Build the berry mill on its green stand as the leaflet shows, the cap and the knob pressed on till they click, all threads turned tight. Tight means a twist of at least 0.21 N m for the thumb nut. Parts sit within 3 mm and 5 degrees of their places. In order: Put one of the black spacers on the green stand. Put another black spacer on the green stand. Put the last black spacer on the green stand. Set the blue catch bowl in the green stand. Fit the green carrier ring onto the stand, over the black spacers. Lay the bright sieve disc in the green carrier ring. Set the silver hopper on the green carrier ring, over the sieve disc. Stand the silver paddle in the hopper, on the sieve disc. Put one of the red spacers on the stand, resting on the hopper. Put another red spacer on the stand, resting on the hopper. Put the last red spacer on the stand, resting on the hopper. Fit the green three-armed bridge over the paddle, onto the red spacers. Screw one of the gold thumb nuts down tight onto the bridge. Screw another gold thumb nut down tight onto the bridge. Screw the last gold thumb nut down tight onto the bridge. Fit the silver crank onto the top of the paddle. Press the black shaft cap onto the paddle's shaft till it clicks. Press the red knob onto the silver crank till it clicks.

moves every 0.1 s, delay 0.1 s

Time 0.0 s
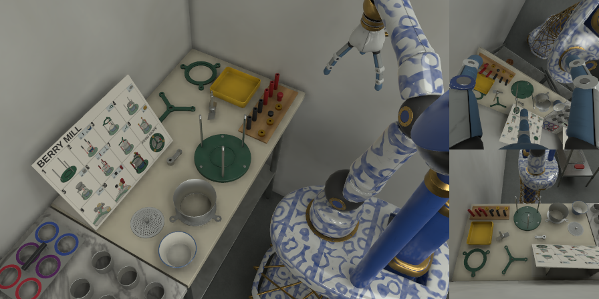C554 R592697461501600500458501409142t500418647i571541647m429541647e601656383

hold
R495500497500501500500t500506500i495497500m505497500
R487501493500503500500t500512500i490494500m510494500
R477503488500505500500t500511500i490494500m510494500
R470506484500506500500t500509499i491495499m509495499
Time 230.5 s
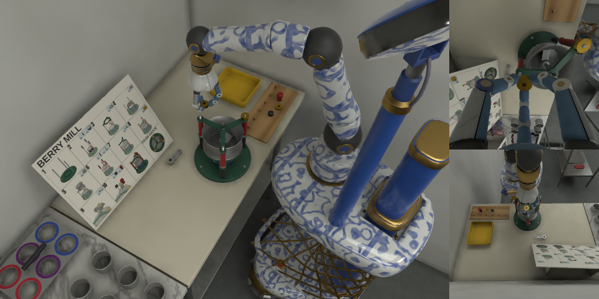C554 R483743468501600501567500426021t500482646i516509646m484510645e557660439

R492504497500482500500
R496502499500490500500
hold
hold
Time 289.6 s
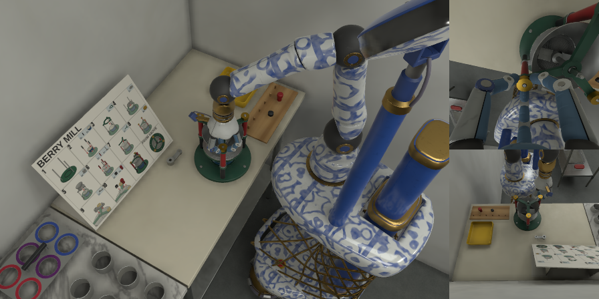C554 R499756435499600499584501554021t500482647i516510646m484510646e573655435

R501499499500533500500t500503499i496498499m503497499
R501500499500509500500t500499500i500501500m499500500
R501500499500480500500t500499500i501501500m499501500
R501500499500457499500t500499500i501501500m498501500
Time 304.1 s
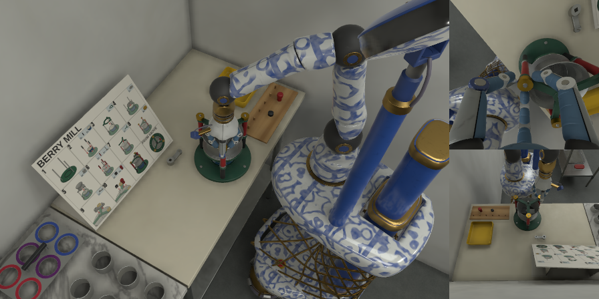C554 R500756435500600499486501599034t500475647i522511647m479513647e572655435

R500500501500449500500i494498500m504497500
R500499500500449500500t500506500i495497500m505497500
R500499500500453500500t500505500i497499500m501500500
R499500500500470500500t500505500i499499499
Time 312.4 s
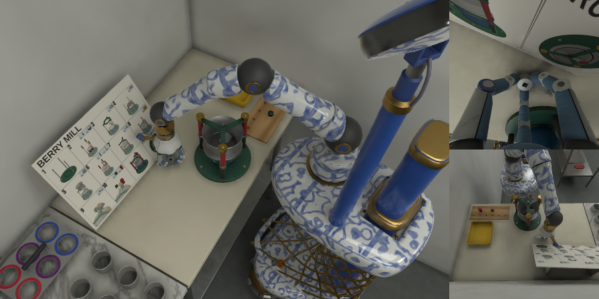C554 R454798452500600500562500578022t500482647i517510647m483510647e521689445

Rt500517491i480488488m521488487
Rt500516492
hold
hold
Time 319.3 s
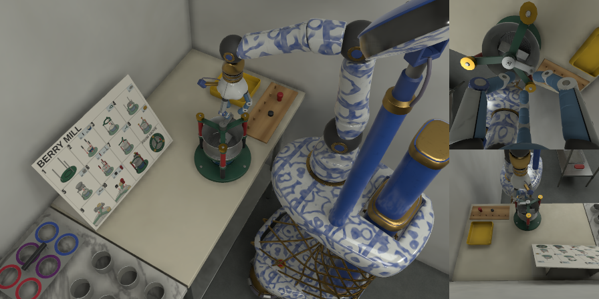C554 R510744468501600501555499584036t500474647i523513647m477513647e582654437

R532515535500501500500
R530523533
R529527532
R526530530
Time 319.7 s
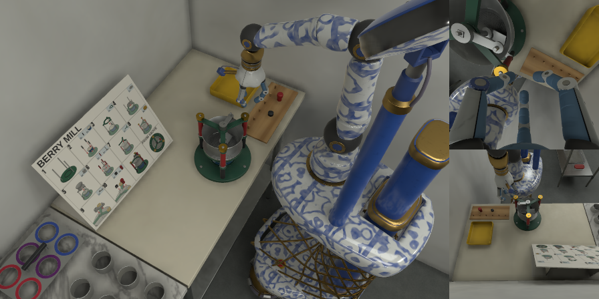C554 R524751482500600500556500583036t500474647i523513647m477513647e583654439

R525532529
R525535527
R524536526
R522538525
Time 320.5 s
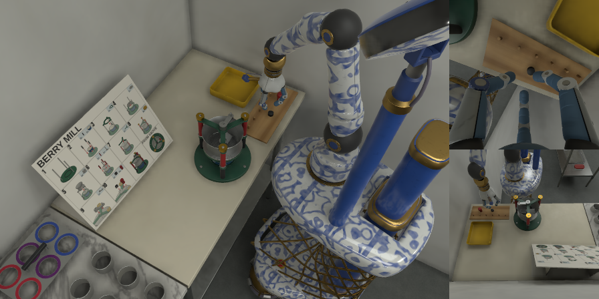C554 R544782503501600500556500583036t500474647i523513647m477513647e568659456

R508521509
R504511504
R501503501
hold
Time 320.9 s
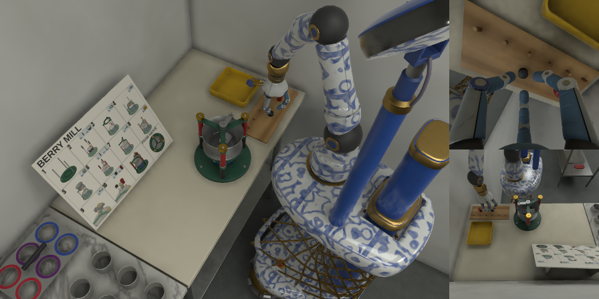C554 R546789507500600500556500583036t500474647i523513647m477513647e566661461

hold
R500509500
R500517499
R500519499
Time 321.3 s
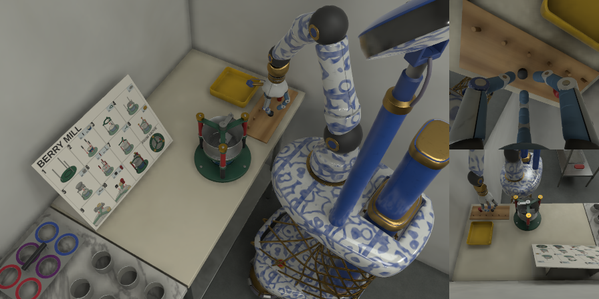C554 R547792507500600500556499583036t500474647i523513647m477513647e564663463

R500516499
R500509500500500501500
hold
R500500500
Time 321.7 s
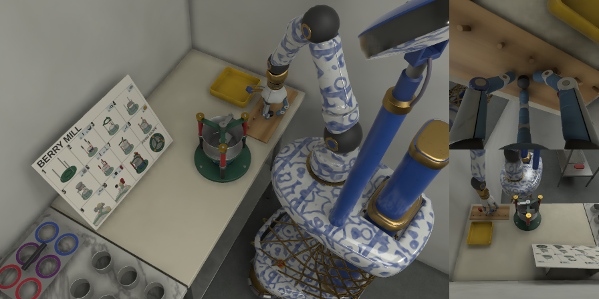C554 R546797506500600500556500583036t500474647i523513647m477513647e562665467

Rt500503500i497499500m503499500
Rt500505500i496498500m505498500
Rt500505500i496498500m505497500
Rt500505500i496497500m505497500
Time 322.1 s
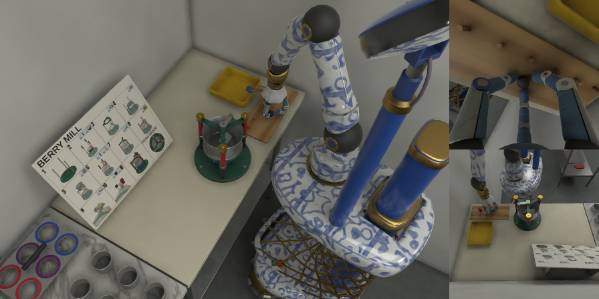C554 R546797506500600500556500583028t500479647i519511647m481511647e562665467

Rt500505500i496497500m505497500
Rt500505500i495497500m505497500
Rt500505500i495498500m505497500
Rt500503499i497499499m504498499
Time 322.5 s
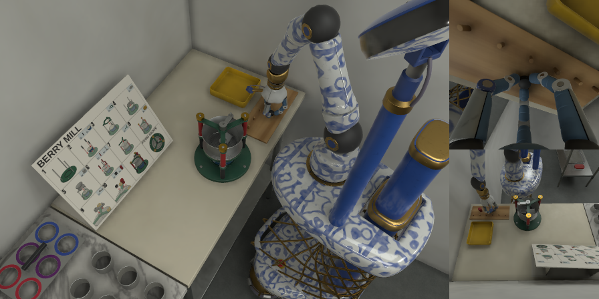C554 R547797506500600500556500583019t500484647i516509648m484509648e562665466

Rt500507496i490495494m510494494
Rt500512493i484490490m517491490
Rt500514493i482489489m518490489
Ri483490490
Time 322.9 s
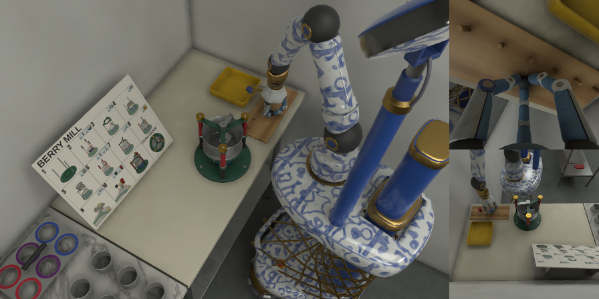C554 R546797506500600500556500583016t500485646i515508646m486508646e562665467

hold
hold
R498490498t500512494
R495480495
R491471490
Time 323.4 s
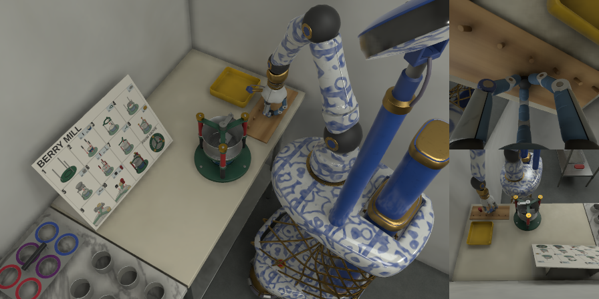C554 R545793505500600501556500583016t500485646i515508646m486508646e564663463

R487466486
R484461482
R482459479499501500500
R480459478
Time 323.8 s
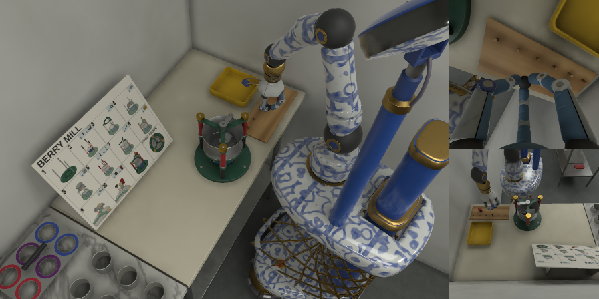C554 R540779499500600501556499583016t500485646i515508646m486508646e572657450

R479460477
R478463475
R476464473
R474466472
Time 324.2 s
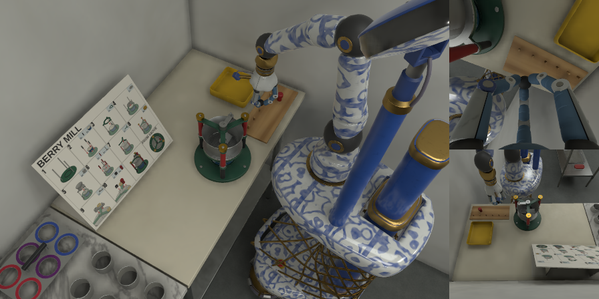C554 R531763489499600501557500582016t500485646i515508646m486508646e581654441

R473467471
R472468471
R472471470
R471476468
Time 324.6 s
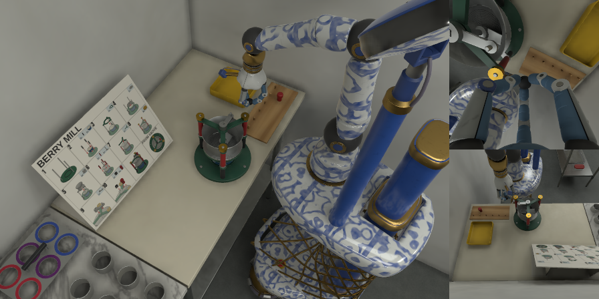C554 R519748477500600501557500582016t500485646i515508646m486508646e584654437

R470481466
R470489467499501500500
R472496470
R477501476
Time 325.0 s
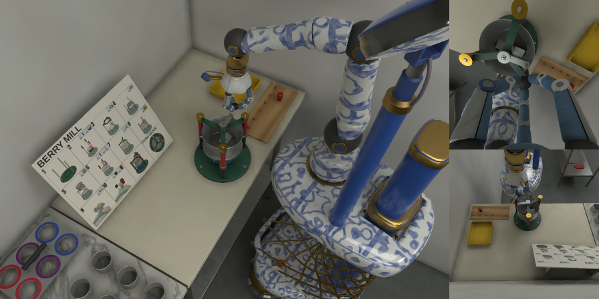C554 R504742462500600500558500582016t500485646i515508646m486508646e579654437

R484503482500500500500
R492502490
hold
hold
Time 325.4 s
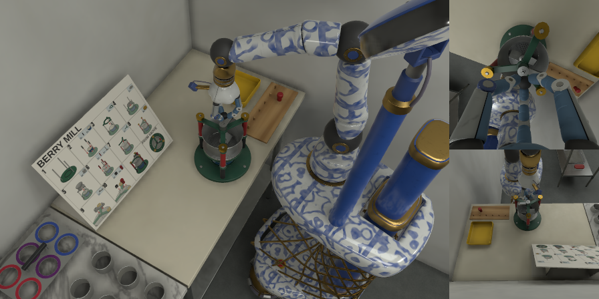C554 R500742457500600501558499581016t500485646i515508646m486508646e576655437

hold
R499505500
R498510499
R499511499500500501500
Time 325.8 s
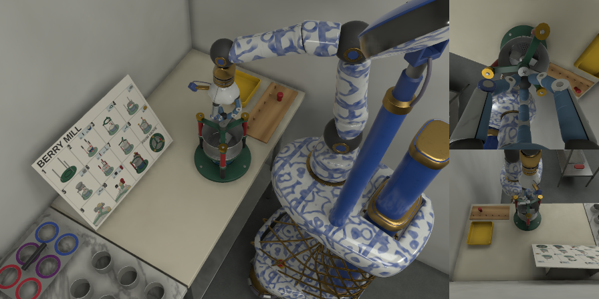C554 R500744457500600500558500581016t500485646i515508646m486508646e575655438

R500508499
R500507500
R500507500
R500507500m518492490
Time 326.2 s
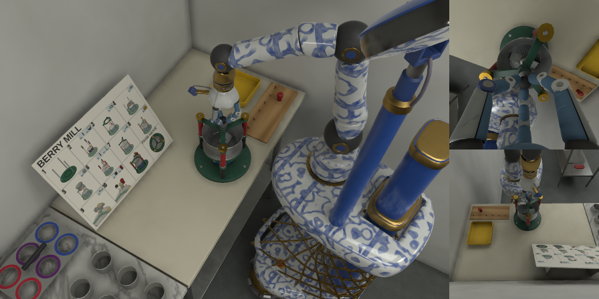C554 R499748457499600500558500581016t500485646i515508646m486508646e574655438

R500506500
R500504500
hold
hold
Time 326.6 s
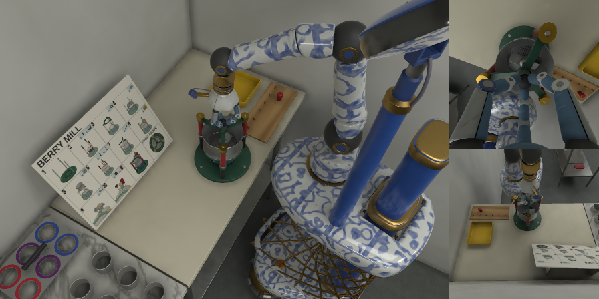C554 R499750457499600500558500581016t500485646i515508646m486508646e573655438

hold
R500501500
R500503500
R500504500
R500505500
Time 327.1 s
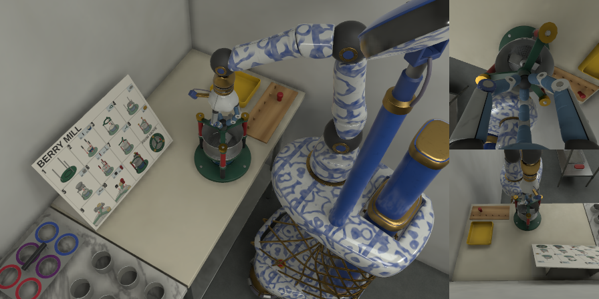C554 R499750456499600501558500581016t500485646i515508646m486508646e573655438

R500506500
R500507500500500500500
hold
Ri482492490m517491490
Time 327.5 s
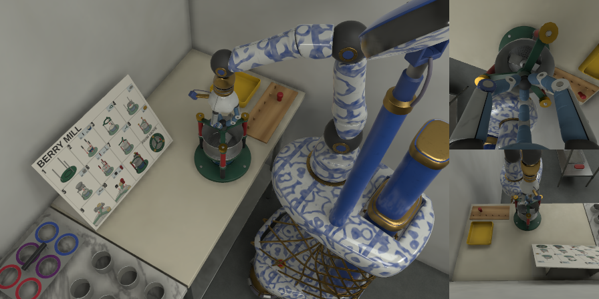C554 R499751456499600501558500581016t500485646i515508646m486508646e573655438

R500502500
R501498500
R501496501
R500494501
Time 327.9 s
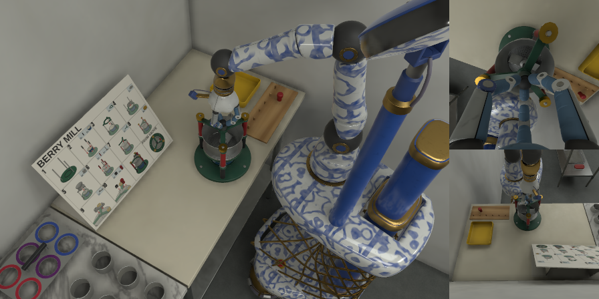C554 R500750457499600501558500581016t500485646i515508646m486508646e573655438

R500495500
hold
hold
hold
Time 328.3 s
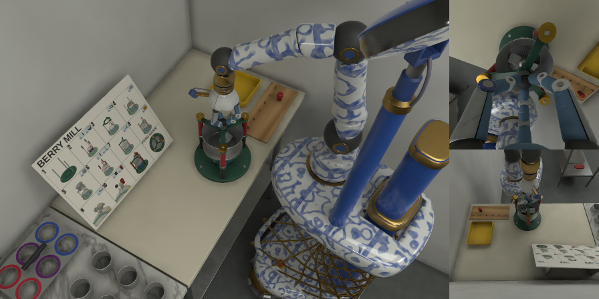C554 R500749457499600501558500581016t500485646i515508646m486508646e574655438

R500502500
R500504500
R500503500
hold
hold
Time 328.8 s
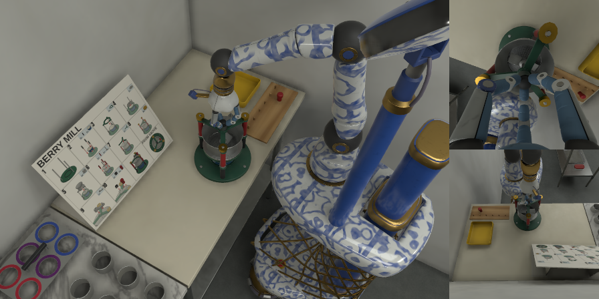C554 R499751456499600501558500581016t500485646i515508646m486508646e573655438

Rt500506498i491495496m509495496
Rt500501500i499500500m501500500
Rt500499500i501500500m499500500
Rt500499499i501501499m499501499
Rt500498499i501501499m499501499
Rt500498500i502501500m498501500
Rt500492500i506504500m494504500
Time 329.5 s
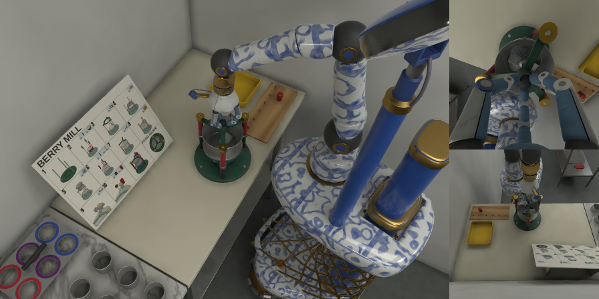C554 R500751456499600501558500581022t500482646i517510646m483510646e573655438

Ri505503500m495503500
Rt500495500i503502500m496502500
hold
Ri500500501
hold
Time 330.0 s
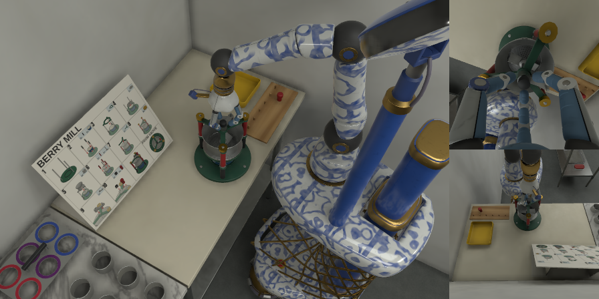C554 R500751456499600501558500581034t500475646i522513647m478512646e573655438

hold
R503493504t500498501i502501500m498501501
R508485509
R515483519t500498500
R522485528
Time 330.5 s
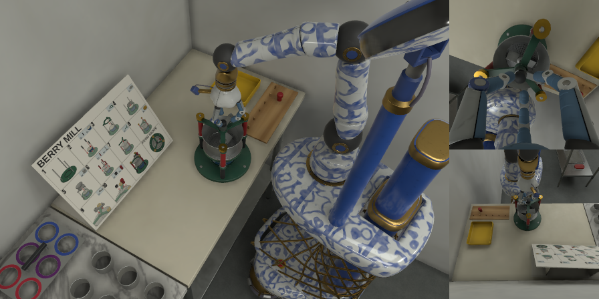C554 R503746461499600501558500582038t500473647i523513647m477513647e577654438

R528491535
R531499538
R530509538500499499500
R528518537
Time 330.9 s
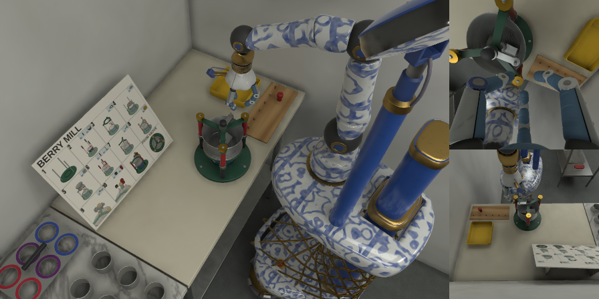C554 R516745476499600500558501582038t500473646i524514647m477513647e583654438

R526526534
R526531532
R525533530
R524533530
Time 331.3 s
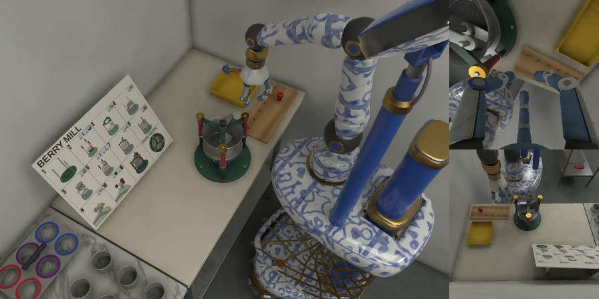C554 R527758490499600500557501582038t500473646i524514647m477513647e580654442

R524534530
R524533531
R524531531
R526529533
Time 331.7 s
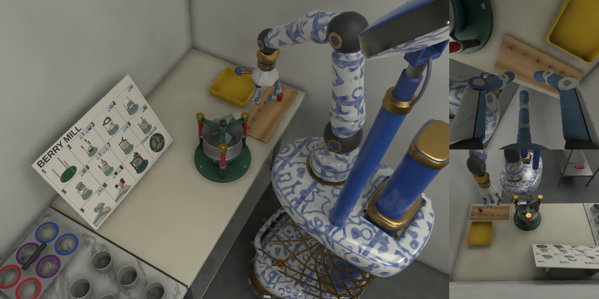C554 R538772503499600499557501582038t500473646i524514647m477513647e572657450

R527526535
R528523536
R527519534
R524514531501499500500
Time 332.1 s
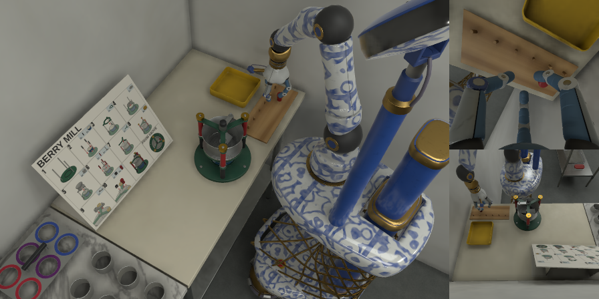C554 R550782517499600499557501582038t500473646i524514647m477513647e568661463

R519509525
R514505518
R508502510
hold
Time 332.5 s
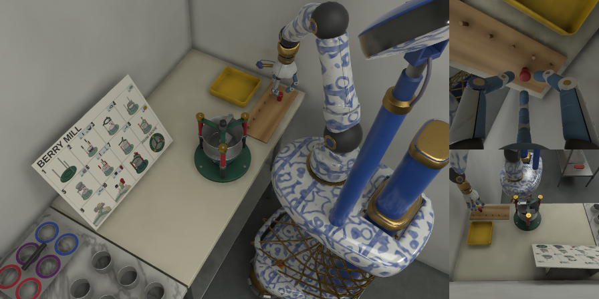C554 R556785525499600500556501583038t500473646i524514647m477513647e568664469

hold
hold
R500508500500500499500
R500516500
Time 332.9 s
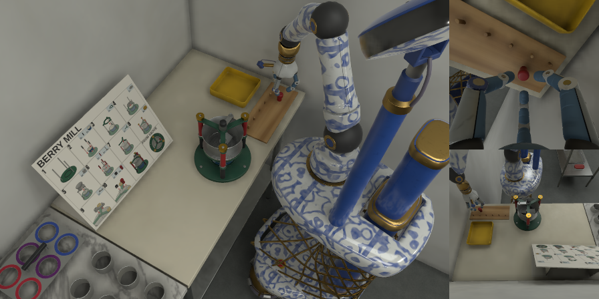C554 R556787525500600500556500583038t500473646i524514647m477513647e567665470

R500518500
R500516499
R500510499
hold
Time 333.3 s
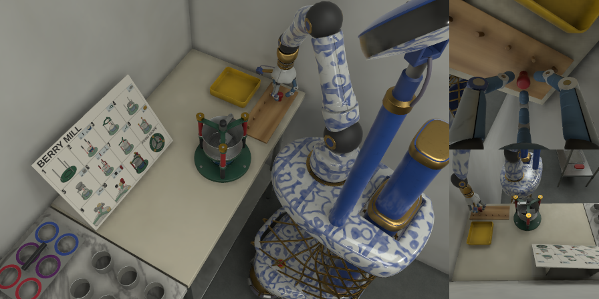C554 R556793525500600500556500583038t500473646i524514647m477513647e565667474

hold
Rt500502500i497499500m503498500
Rt500505500i495497500m505497500
Rm505497500
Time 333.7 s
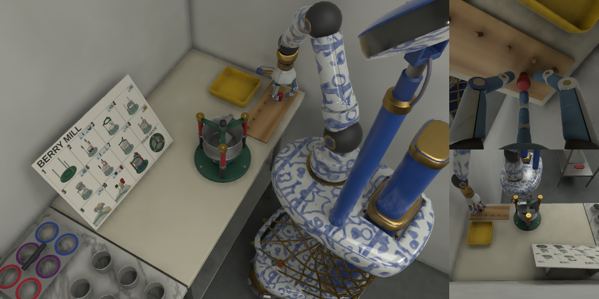C554 R556793525500600500556500583034t500475646i522513647m479512647e565667474

Rt500505500i495497500m505497500
Rt500505500i495497500m505497500
Rt500505500i495497500m506497499
Rt500505500i495497499m506497499
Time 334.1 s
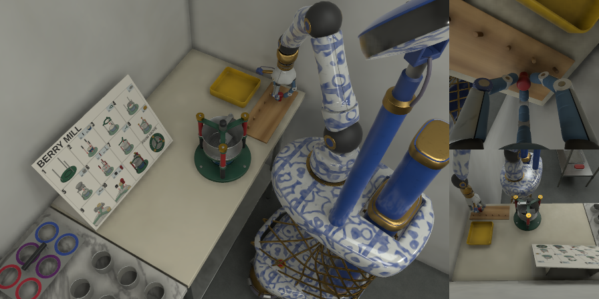C554 R556793525500600500556500583022t500481647i516509647m484509647e565667474

Rt500502499i496498498m505497498
Rt500508496i489493494m512493494
Rt500514493i482489489m519489488
Rt500516492i480489488m521488487
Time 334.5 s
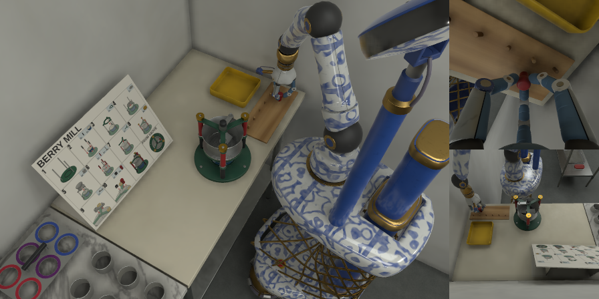C554 R556793525500600500556500583019t500482646i515508646m486508647e565667474

Rm520488487
hold
hold
R496494495500498500500m519488488
R490488489500495500500
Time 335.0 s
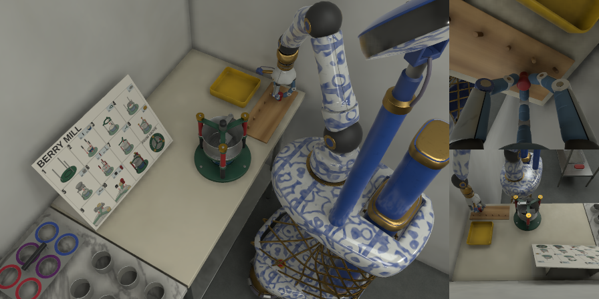C554 R556792525500600500556500583018t500482646i515508646m486508646e566667473

R482485479500491500500
R476484472499488500500
R473479468499486500500
R473474467499486500500
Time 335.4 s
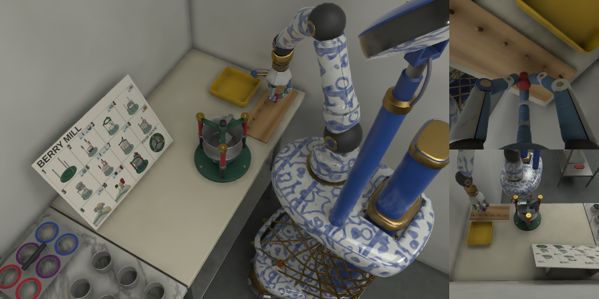C554 R546785514500600500541500591018t500482646i515508646m486508646e567662463

R474468469499488501500
R476465472498490501500
R477463473498491500500
R477462473499491500500
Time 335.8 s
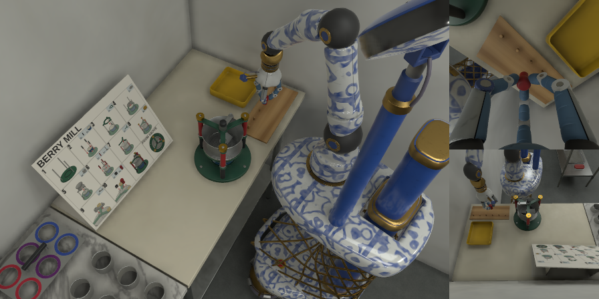C554 R537772503499600499527501596018t500482646i515508646m486508646e573657450

R477461474499491500500
R477460474499491500500
R477461474499491500500m518487488
R476463473498491501500
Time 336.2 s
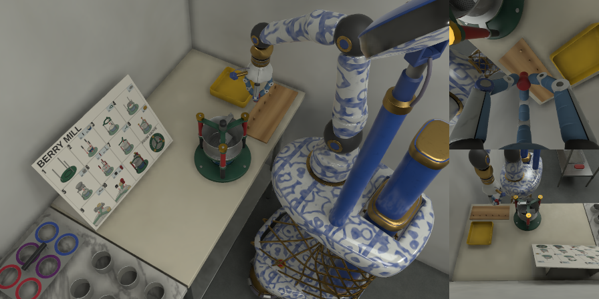C554 R527755492500600499514501599018t500482646i515508646m486508646e580654441

R474467470498489501500
R472472468499488500500
R472480468499487500500
R473487469498486501500
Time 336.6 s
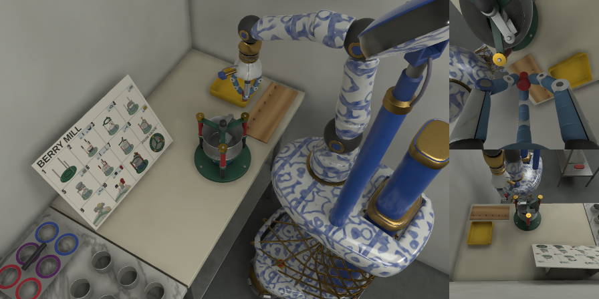C554 R515742479499600498498502600018t500482646i515508646m486508646e581654438

R478493475498488501500
R484497481499492501500
R491499490500496501500
hold
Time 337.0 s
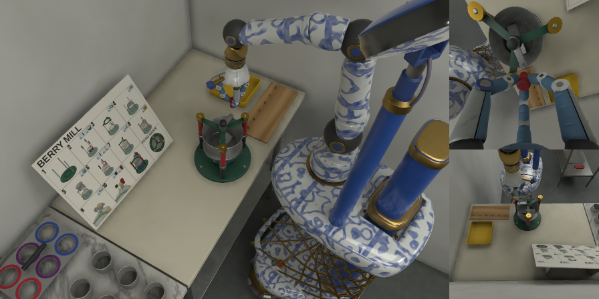C554 R506740469499600497482503598018t500482646i515508646m486508646e579654438

R500500500499500500500
R501500500499500500500
hold
R500501501
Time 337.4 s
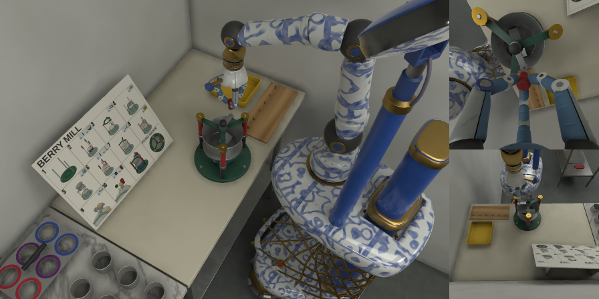C554 R507740469499600496482503598018t500482646i515508646m486508646e579654438

R500505501
R500510500500499499500
R500510499
R500509500
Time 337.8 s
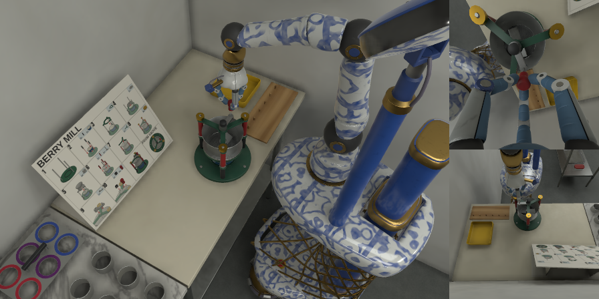C554 R507743469500600496481504598018t500482646i515508646m486508646e578654439

R500507500
R500507500
R500507499
R500507500
